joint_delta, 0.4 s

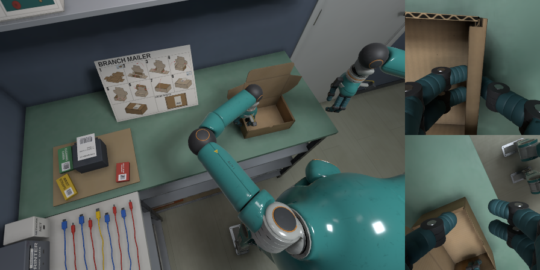R joints 100 65 -61 110 110 -102 -89, 391 -169 265, 0 0 -100, -94 34 0, 31, tips 0 -24 145, 12 23 147, -12 24 147. L joints 84 45 -73 89 86 -85 -28, 494 116 46, 0 0 -100, -1 100 0, 3, tips 0 10 144, 12 -10 146, -12 -10 145. Torso joints 485. Base. Camera 24 444 959, 44 -12 -89, -24 -97 1

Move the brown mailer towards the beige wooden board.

R501499500499500499500499t500501500i500500500m500500500 L499500498499498501498497t500475485i500523489m500519491 B497553469
